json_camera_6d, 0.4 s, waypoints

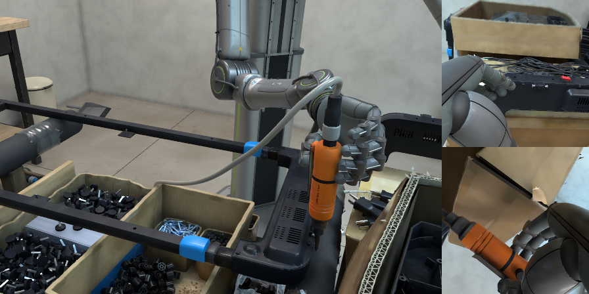R 144 24 536, -62 32 -72, 78 34 -52, 34, tips 20 31 148, 25 83 149, 5 82 149, -14 81 145, -33 80 130. L 675 -62 808, -68 66 32, 10 -35 93, 114, tips 18 13 147, 25 -124 148, 5 -124 149, -15 -125 145, -33 -123 122. Camera 596, 4 -89 -46
{"right": {"position": [0.144, 0.024, 0.536], "rotation": [-0.079, 0.882, 0.464, 0.783, 0.343, -0.519], "gripper": 0.034, "thumb": [0.020, 0.031, 0.148], "index": [0.025, 0.083, 0.149], "middle": [0.005, 0.082, 0.149], "ring": [-0.014, 0.081, 0.145], "little": [-0.033, 0.080, 0.130]}, "left": {"position": [0.675, -0.062, 0.808], "rotation": [-0.725, -0.666, -0.175, 0.101, -0.354, 0.930], "gripper": 0.114, "thumb": [0.018, 0.013, 0.147], "index": [0.025, -0.124, 0.148], "middle": [0.005, -0.124, 0.149], "ring": [-0.015, -0.125, 0.145], "little": [-0.033, -0.123, 0.122]}}

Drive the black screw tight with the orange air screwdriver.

{"right": {"position": [0.146, 0.014, 0.530], "rotation": [-0.082, 0.882, 0.465, 0.783, 0.345, -0.517], "gripper": 0.020, "thumb": [0.013, 0.061, 0.137], "index": [0.025, 0.064, 0.144], "middle": [0.006, 0.073, 0.146], "ring": [-0.014, 0.077, 0.144], "little": [-0.033, 0.080, 0.130]}, "left": {"position": [0.675, -0.063, 0.808], "rotation": [-0.725, -0.666, -0.175, 0.101, -0.354, 0.930], "gripper": 0.114, "thumb": [0.018, 0.013, 0.147], "index": [0.025, -0.124, 0.148], "middle": [0.005, -0.124, 0.149], "ring": [-0.015, -0.125, 0.145], "little": [-0.033, -0.123, 0.122]}}
